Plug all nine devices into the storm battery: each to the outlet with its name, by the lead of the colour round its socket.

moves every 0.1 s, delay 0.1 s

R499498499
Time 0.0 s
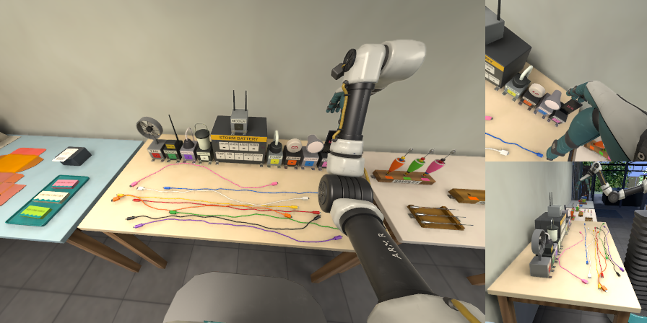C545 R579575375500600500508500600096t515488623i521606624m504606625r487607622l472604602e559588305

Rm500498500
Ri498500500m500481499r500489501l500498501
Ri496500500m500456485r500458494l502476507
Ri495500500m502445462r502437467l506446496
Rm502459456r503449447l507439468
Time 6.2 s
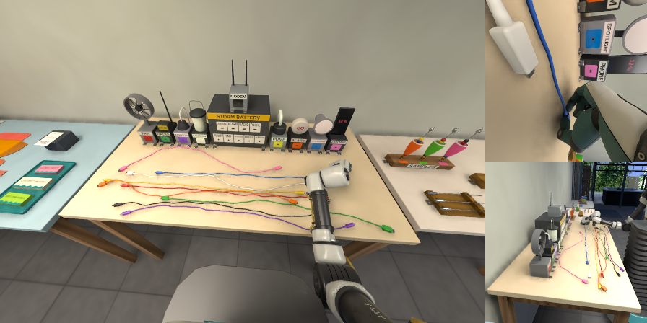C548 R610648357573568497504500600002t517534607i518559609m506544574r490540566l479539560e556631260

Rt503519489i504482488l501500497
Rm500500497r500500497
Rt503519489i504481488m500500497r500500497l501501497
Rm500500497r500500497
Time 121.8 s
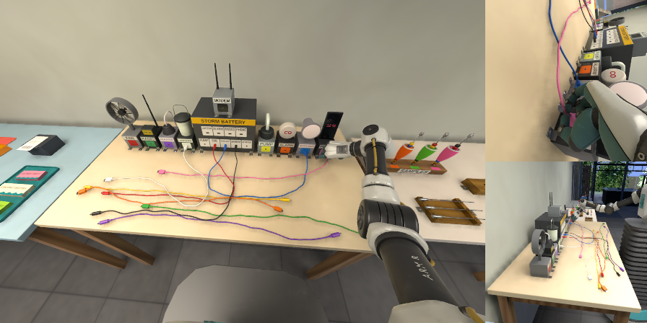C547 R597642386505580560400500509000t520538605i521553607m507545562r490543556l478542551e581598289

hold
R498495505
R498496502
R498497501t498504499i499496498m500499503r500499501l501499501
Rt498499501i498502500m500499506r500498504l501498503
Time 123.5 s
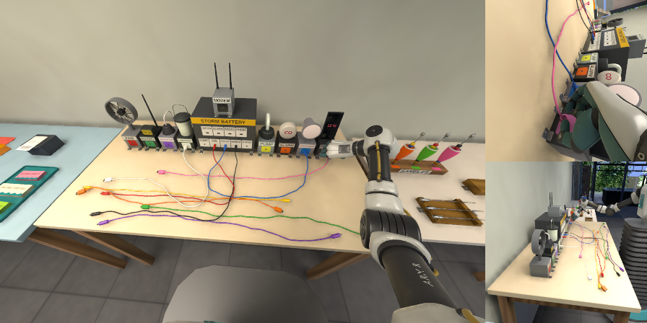C548 R597638382506579561400500510007t515530607i518561608m507543574r490541566l478539559e583603282

R497485484
hold
Rt501501500
hold
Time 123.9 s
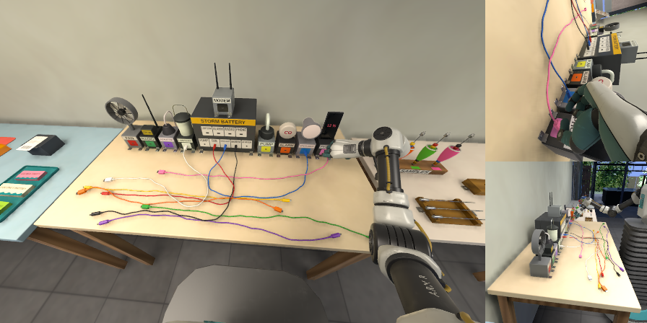C548 R596632376506579561400500510005t517532607i518561608m507543574r490540566l478539559e586606276

hold
R500494485500504500500t500498500i500502500
R501491472501509500500
R501493463502515499500
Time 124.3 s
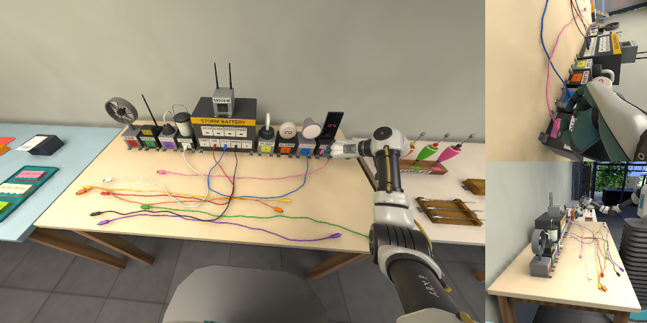C548 R596632375506579561401500511005t517532607i518562608m507543574r490540566l478539559e587607274

R501496465503518499500
R501499468503519499500
R501499472503520499500
R500499474502520499500
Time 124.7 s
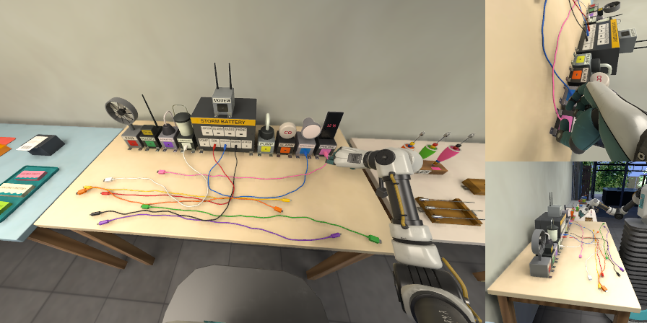C547 R597630362521577560405500532007t517531607i518563608m507543574r490540566l479539559e595614254

R500499476502520499500
R500499476502519499500
R500500476503520499500
R501500477502520498500
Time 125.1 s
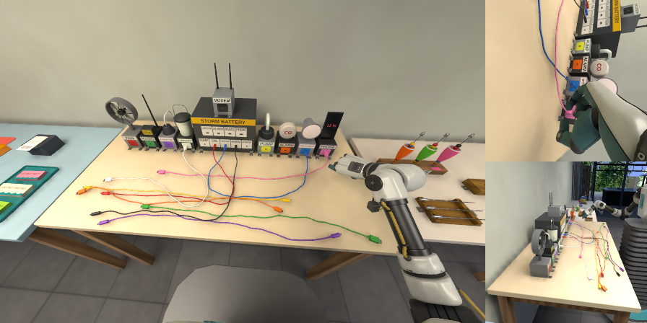C548 R599631352537575554417500556007t517531607i518563608m507543574r490540566l479539559e597617239

R501500477502520498500
R501499478502520498500
R501500477502520498500
R501500477501520497500
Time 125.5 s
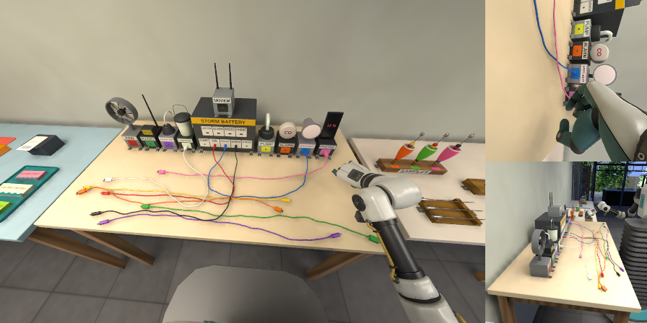C547 R600631343552573545435500576007t517531607i518563608m507543574r490540566l479539559e592621230

R501500475501521497500
R502499474501521497500
R503500472501520497500
R504500469501519497500
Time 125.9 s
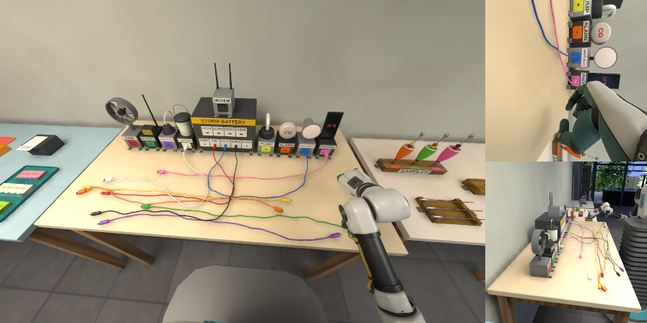C547 R601631333564571530457499590007t517531607i518563608m507543574r490540566l479539559e581628226

R503500469500517497500
R502499478500511498500
hold
hold
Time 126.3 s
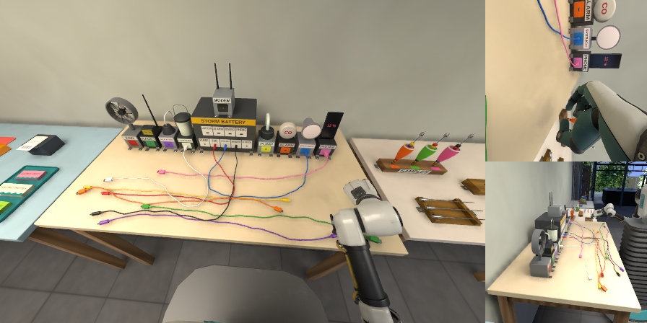C547 R603631322571568516478500598007t517531607i518563608m507543574r490540566l479539559e574632221

R499499501
hold
hold
hold
R499499501
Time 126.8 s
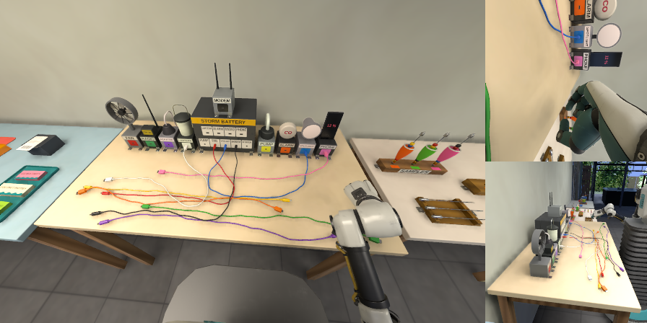C547 R603632321571568516478500598007t517531607i518563608m507543574r490540566l479539559e574632220

hold
hold
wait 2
B495505500
B485513500
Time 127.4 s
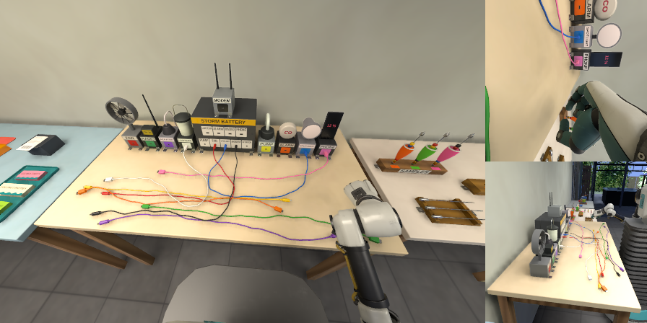C547 R603632322571568516478500598007t517531607i518563608m507543574r490540566l479539559e573632221

B474522501
B466529501
B461534501
B460536500
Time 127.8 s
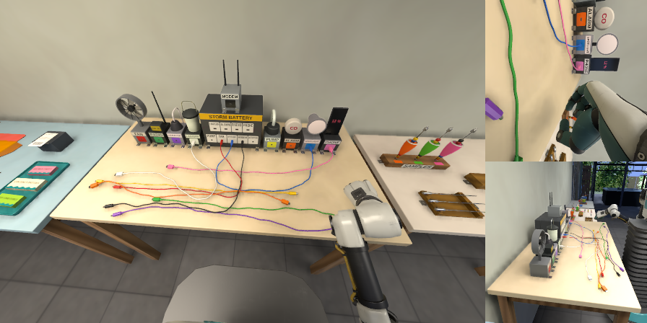C548 R602631321571568516478500598007t517531607i518563608m507543574r490540566l479539559e574632222

B461534500
B466530500
B474523501
B485514501
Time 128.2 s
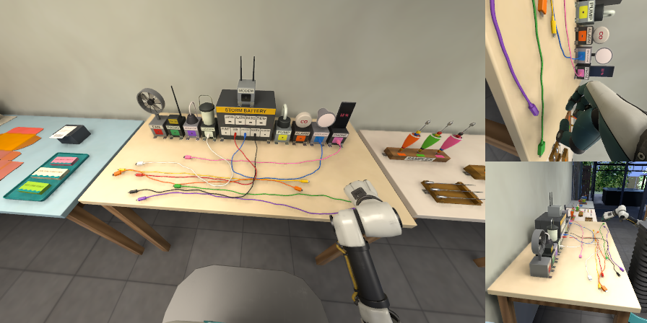C547 R604631322571568516478500598007t517531607i518563608m507543574r490540566l479539559e576632223

hold
hold
hold
R499499500500501500500
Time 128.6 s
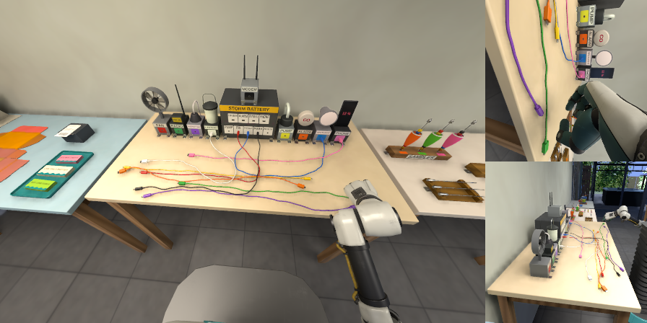C547 R604632322571568516478500598007t517531607i518563608m507543574r490540566l479539559e574632221

hold
hold
hold
hold
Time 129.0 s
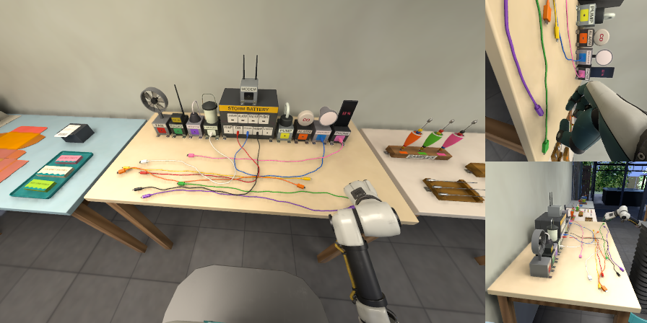C547 R603632322571568515479500598007t517531607i518563608m507543574r490540566l479539559e573632221

hold
R500512501
R500525502
R500534501
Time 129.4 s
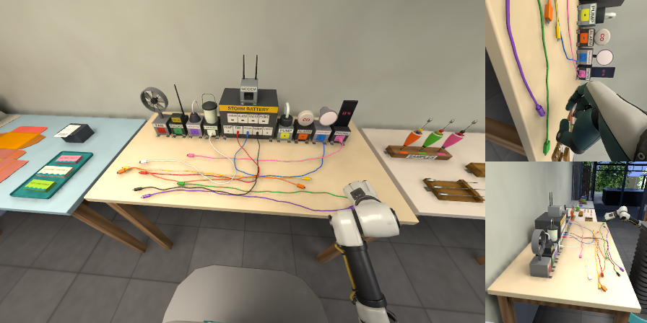C547 R604635322571568515479500598007t517531607i518563608m507543574r490540566l479539559e572632221

R500531501
R500525501500499500500
R499518500
R499509500
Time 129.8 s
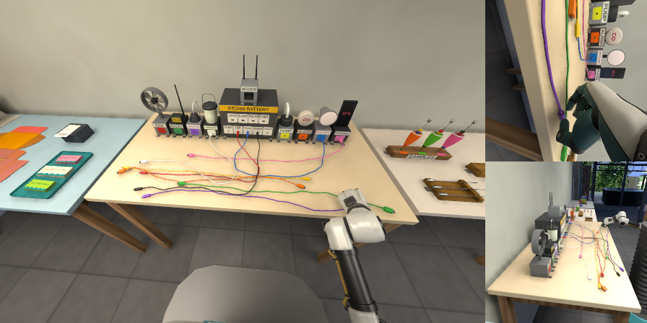C547 R604646322571568516479500598007t517531607i518563608m507543574r490540566l479539559e568633217

hold
hold
Rt500505500i500495500
hold
Ri501495500
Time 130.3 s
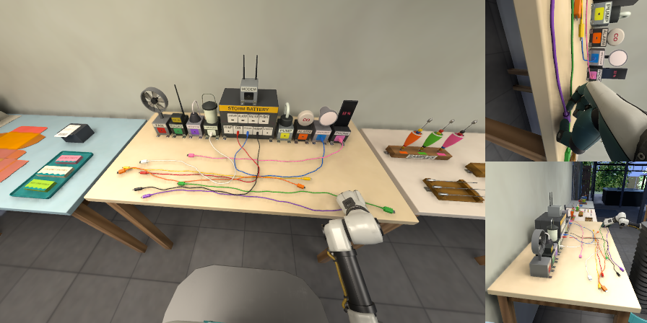C547 R604648322571568516478500598006t517531607i518563608m507543574r490540566l479539559e568633216

Ri501495500
Rt501501498i501496498
Rt502509494i502489493m500500497r500501498l500501498
Rt503517489i504484488r500500497l501500497
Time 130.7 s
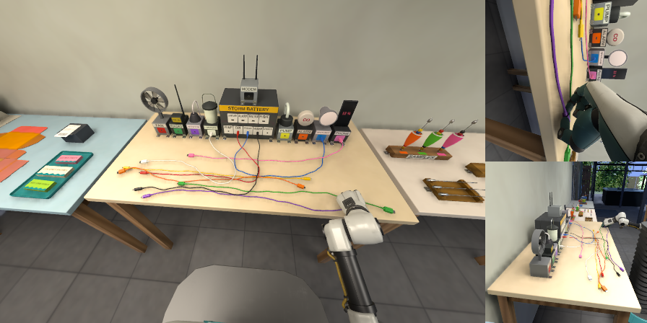C547 R604648322571568516478500598002t517534607i518559609m507543574r490540566l479539559e568633216

Rt503518489i504483489m500500497r500500497l501501497
Rt502520488i504481488m500500497r500500497l501501498
Rm500500497r500500497l501501498
Rm500500497r500500497l500500498
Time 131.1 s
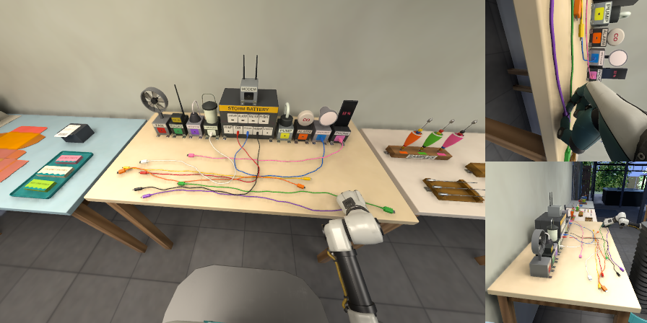C547 R604648322571568516478500598001t518535606i518558608m507544570r490540562l479540556e568633216

Rt503520488m500500497r500500497l500500498
hold
Rm500500497r500501497l500501498
R499492502
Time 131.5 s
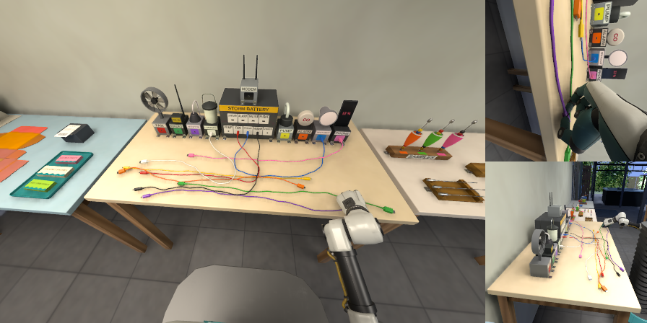C547 R604648322571568516478500598001t517535606i519558608m507544566r490540559l479540553e568633216

R499477504
R497468516500498500500t503518489i504482488m500501498r499501499l500501499
R494471532500495500500t502514492i503486491m500501498r499501499l500501499
R491483542500489500500t501509495i502490494m500501498l500501498
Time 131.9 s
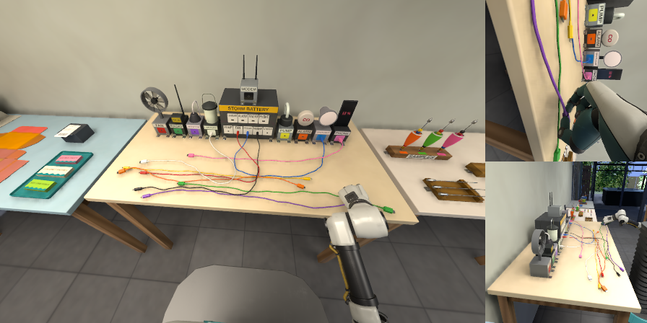C547 R604640326571569517477500597001t518535606i518558608m507544564r490541557l478542551e569633220

R491491541500484500500i502491495r500501499l500500499
R492495536500481500500t501510494i502490494r500502499
R493496530500480500500t501512493i502488492
R492496527501479500500t502514492i503486491
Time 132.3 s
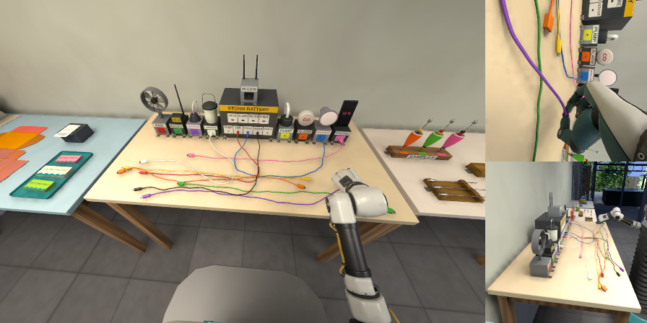C548 R601637341566569531458501591002t518534606i518558608m507545562r490543555l478542550e569634233

R490495524501479500500t502516491i503484490
R489495522500480500500t502518489i504483488
R487494521500480500500t502520488i504481487
R485494519500479500500
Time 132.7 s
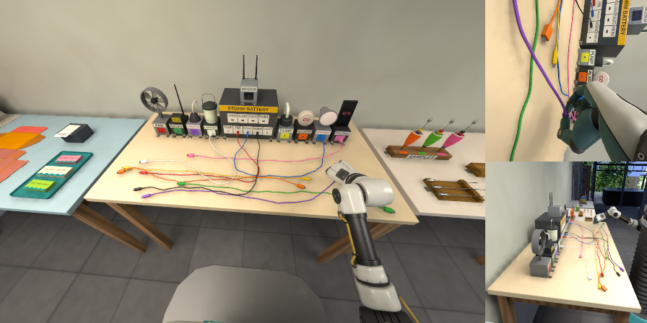C547 R597636351556568547435501576001t517535606i519558608m507545562r490543555l478542550e576630239

R484494518500479501500
R483493516500479501500t503520487
R482492516500480501500
R480492515500480500500
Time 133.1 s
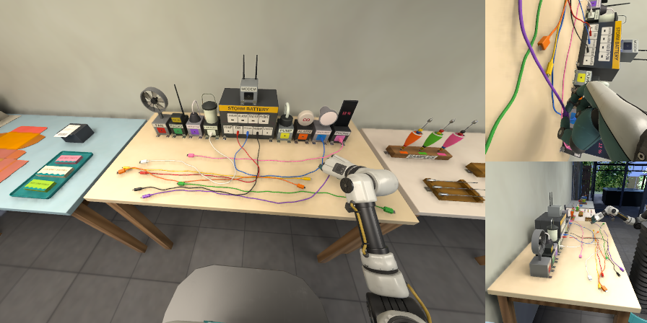C548 R590634359541569561417500555001t517535606i519558608m507545562r490543555l478542550e581627244

R479492516500479500500
R478491517501479500500
R477490519501479501500
R474490520500481501500
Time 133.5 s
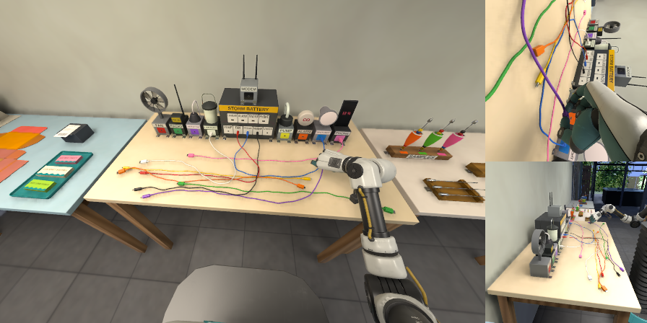C548 R582631366523568570405500531001t517535606i519558608m507545562r490543555l478542550e582624253

R472490521500482500500t503518489i504483488
R476491518500486500500t502517489i503483488
R486494510500492500500t502513493i503487492
Rt501509495i502491494m500501499
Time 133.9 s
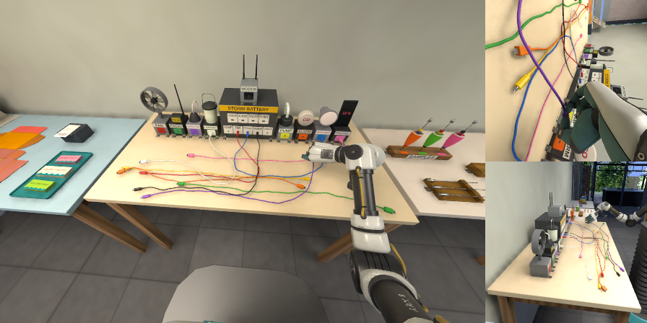C548 R572629374507568573400500510001t517535607i518558608m507545562r490543555l478542550e577621265

hold
Rm499500500
hold
hold
R499498499
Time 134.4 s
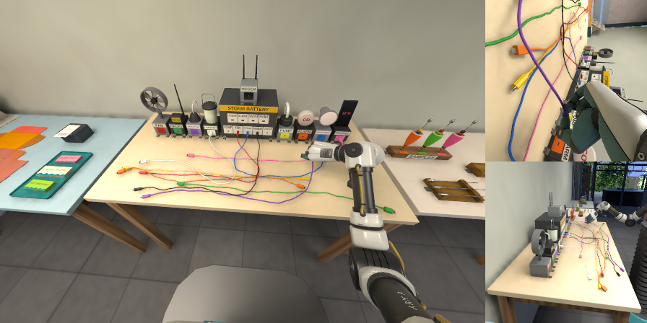C548 R572629374506568573400500509002t517534606i518558608m506545562r490543555l478542550e577620267

hold
R500498498
hold
hold
hold
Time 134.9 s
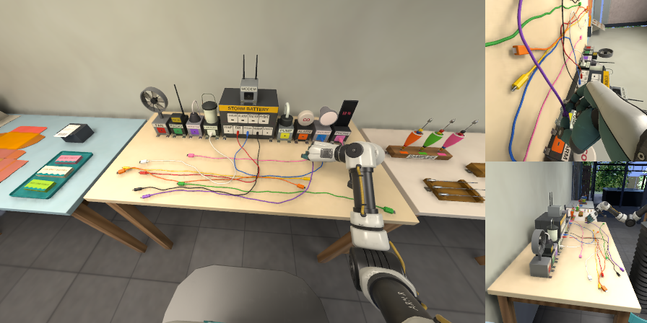C548 R572628374506568573400500509002t517534606i518558608m506545562r490543555l478542550e577620267

B502503500
B507511500
B515523500
B523535500
B530545500
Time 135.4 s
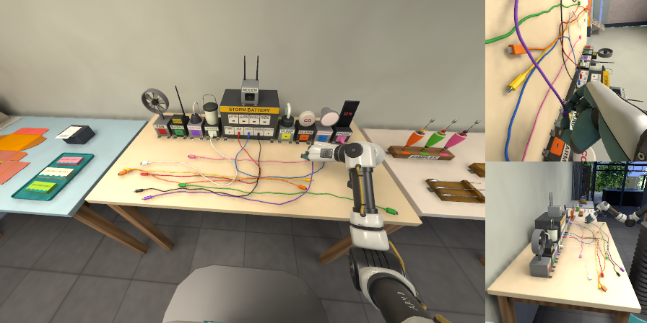C547 R571628374506568573400499509002t517534606i518558608m506545562r490543555l478542550e574620268

B534551500
B536554499
B536553499
B533549500
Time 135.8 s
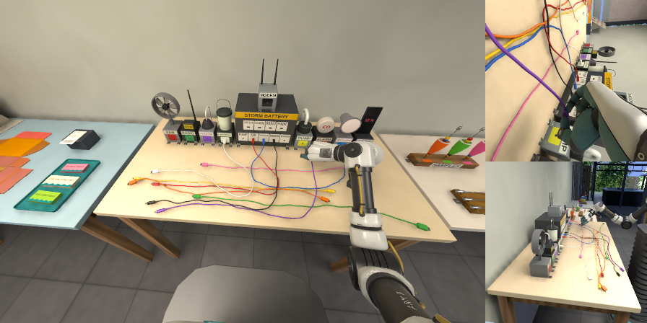C548 R572628374506568573400500509002t517534606i518558608m506545562r490543555l478542550e577620267

B528541500
R500498498 B520531500
B513519500
hold
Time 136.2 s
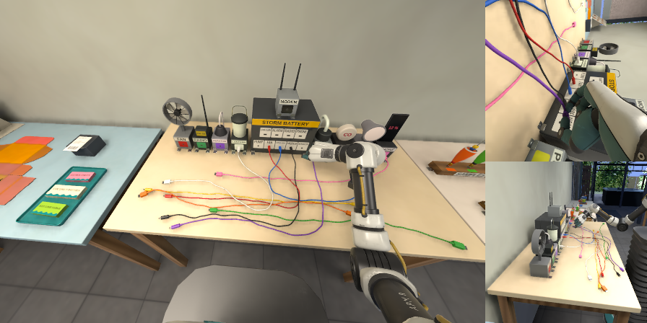C548 R573629373506568573400500509002t517534606i518558608m506545562r490543555l478542550e579620265

hold
hold
hold
hold
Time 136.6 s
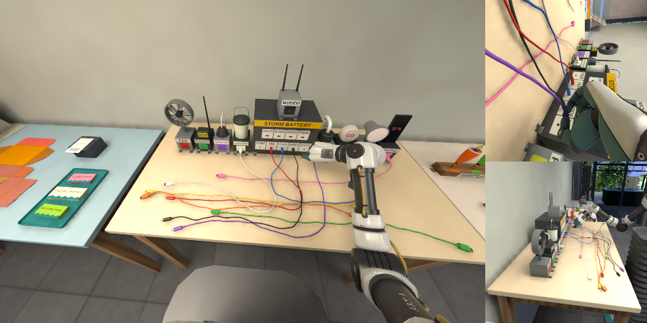C548 R573628373506568573400500509002t517534606i518558608m506545562r490543555l478542550e577620266

hold
hold
hold
hold
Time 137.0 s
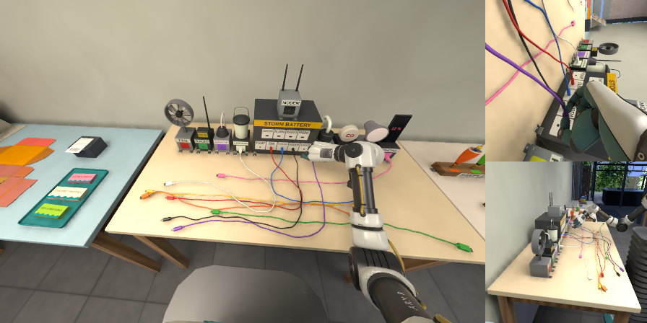C548 R572629374506568573400500509002t517534606i518558608m506545562r490543555l478542550e577620267

R498507506t501508496m501500501
R496516514
R494521520500499500500t501507496i502492495
R495518520t501507497
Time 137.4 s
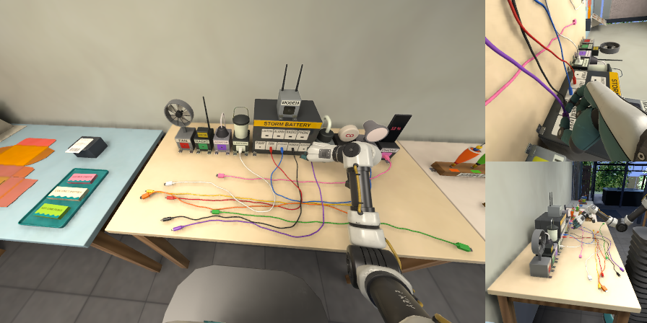C548 R572632376506568573400500509002t518534606i518558608m506545563r490543555l478542550e574620269

R497511518
R499503515t501508496i501491495
R500498509t500507497i500493496
hold
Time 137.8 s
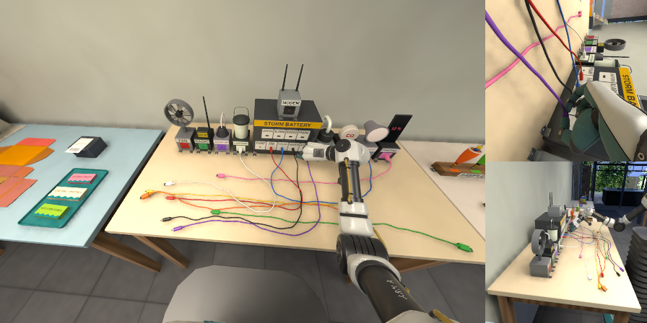C548 R571637383505568573400500508002t518534606i520558608m507545563r490543555l478542550e571618275

hold
Rt501507497
hold
hold
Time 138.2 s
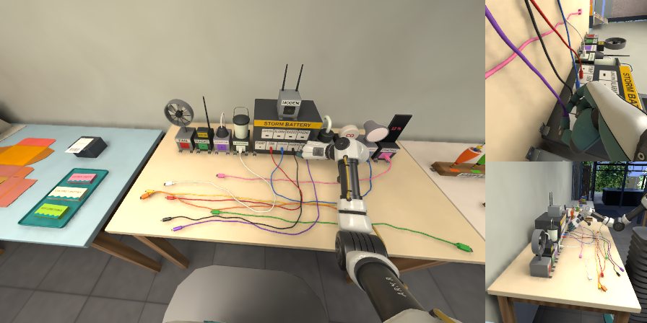C548 R571637385506568573400500508002t517534606i518558608m507545563r490543555l478542550e570617276

R498498501499500500500
R498498503
R498498504
R499499504
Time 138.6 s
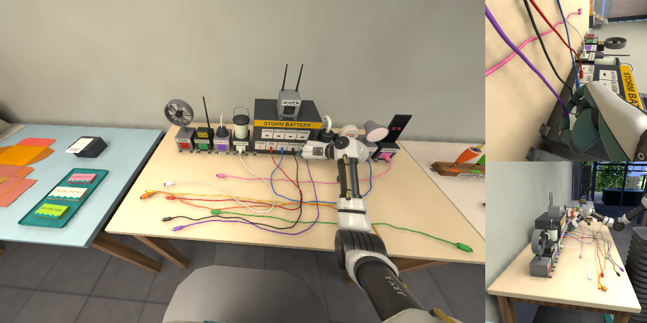C548 R571637385506569572400500508002t518534606i518558608m507545563r490543555l478542550e570616277

R499498503
R499498503
R499498502
R499498502
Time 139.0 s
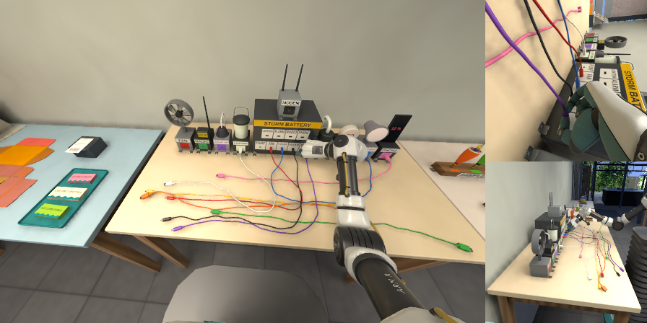C548 R571637387505569572400500508002t518534606i518558608m507545563r490543555l478542550e569615278

hold
Rt501509496i502491495
R499498501t501511495i502490494
Rt501512494i503488493
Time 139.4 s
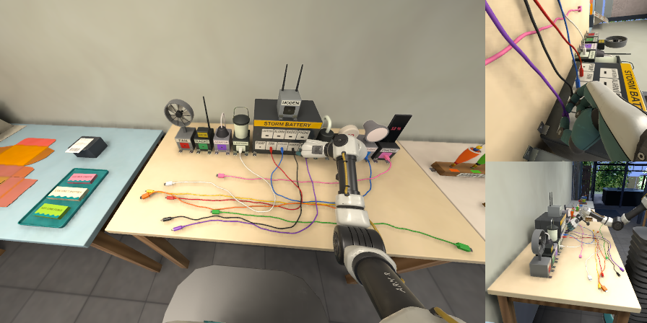C548 R571637387505569572400500508002t518534606i518558608m507545563r490543555l478542550e569615279

Rt501514493i503487492
R499498501t501515492i501486491
R498498502i498487491
R499497503
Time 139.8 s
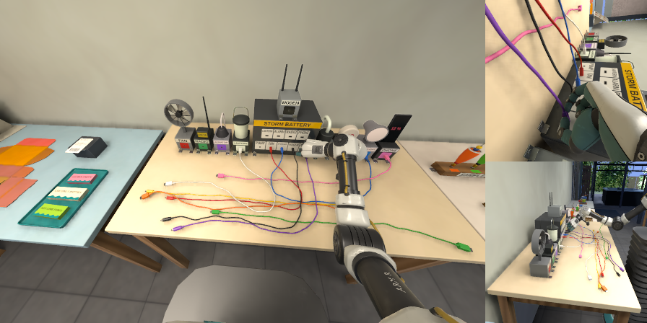C548 R571637388505569572400500508002t518534607i518557608m507545563r490543555l478542550e569615279

R500497504
R500497504
hold
hold
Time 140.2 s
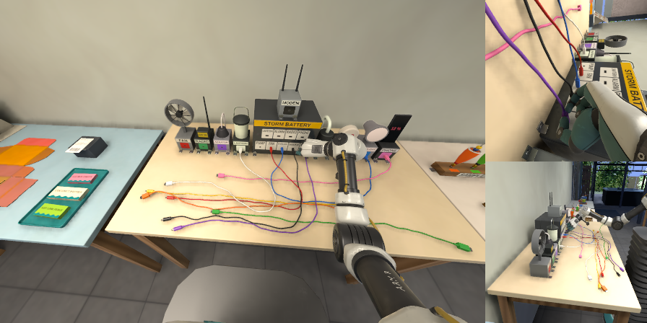C547 R571637388505569572400500508002t519534607i519557607m507545563r490543555l478542550e569614280

R501498504
R501497505
R501497507
R501497506
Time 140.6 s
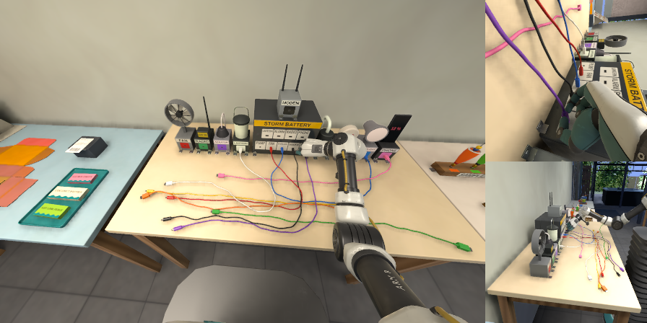C547 R571637389505569572400500508002t519534607i519557607m507545563r490543555l478542550e569614281

hold
hold
R501498505
R501498507
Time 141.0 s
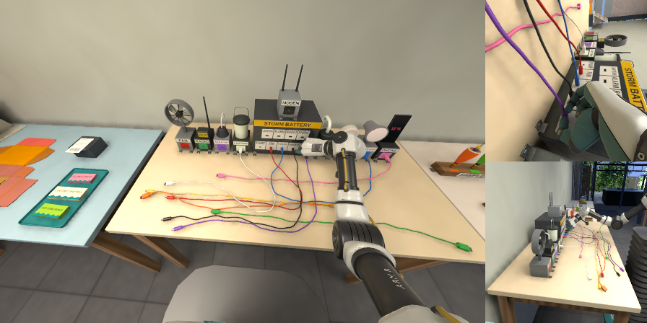C547 R571637390505569572400500508002t519534607i519557607m507545563r490543555l478542550e569613282

R501498507
hold
Rt499516491i502487493
hold
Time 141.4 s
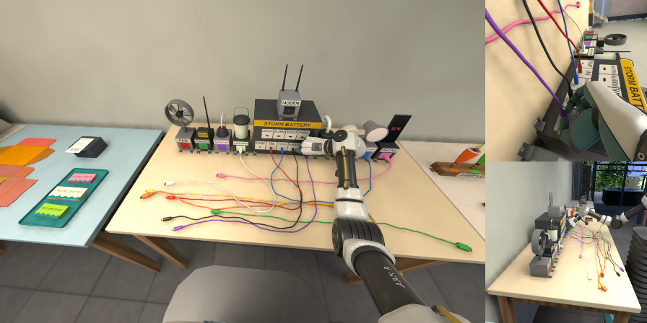C547 R572636391505569572400500508002t519534606i519557607m507545563r490543555l478542550e569612283

hold
hold
R499501502
R498502502t500511494i498489493
Rt500504498i499496498
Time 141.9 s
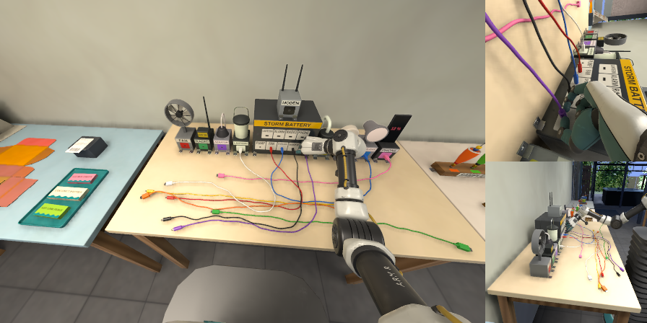C547 R572636391505569572400500508001t518535606i523557608m507545563r490543555l478542550e569612283

Rt501499500i502501500
Rt501496500i504503500
Rt500495502i502505500
hold
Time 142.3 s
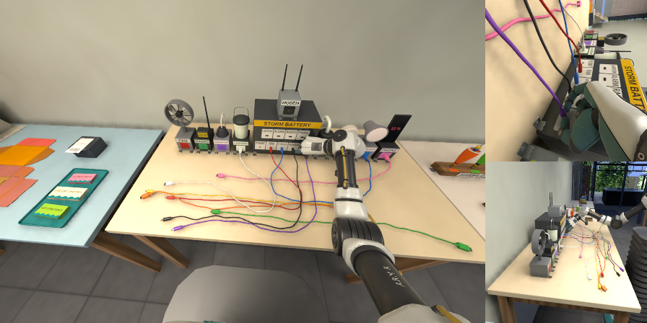C547 R571637391505569573400500508003t518533606i522558608m507545563r490543555l478542550e568612283

Rt500499500i500503500m500499502r500499501l500499502
hold
Rm500500501
R499499500r500500501l500500502
hold
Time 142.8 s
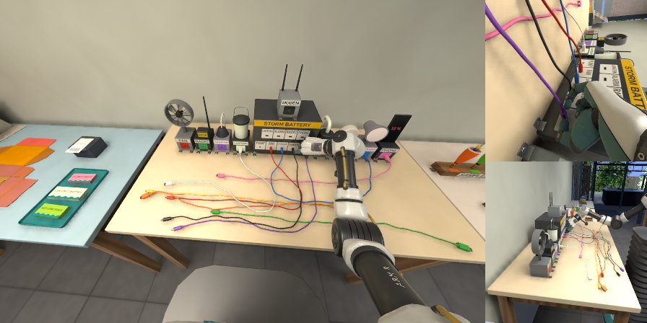C548 R571637391505568573400499508008t518530606i523563608m507545564r490542557l478541551e568612283

R499497498l500501502
R498494496
R498488490
R498482483
R498478478i498501500m500499504r500499502l501499502
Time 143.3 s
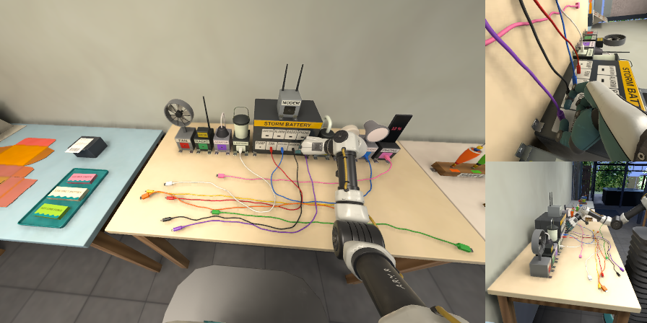C548 R571635389505569572400500508008t518530606i523563608m507545564r490543557l478541553e569613281

R497479478m500499507r500498504l501498503
R497485485i497501500m500499507r500499504l500500503
Rm500500505r500500504l500500503
Ri498500500m499500503r500501503l500500502
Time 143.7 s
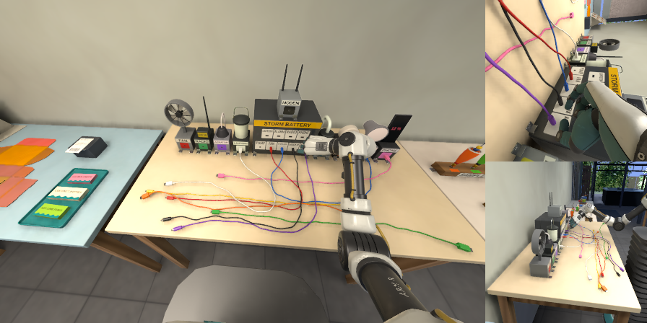C548 R570628382506569572400500508008t518530606i520564608m507543571r490541561l478540556e572617276

Ri498500500r500500502
Rm500500501r500500502l500500501
R500494491500502500500m500500501
R500488478500504499500l501500501
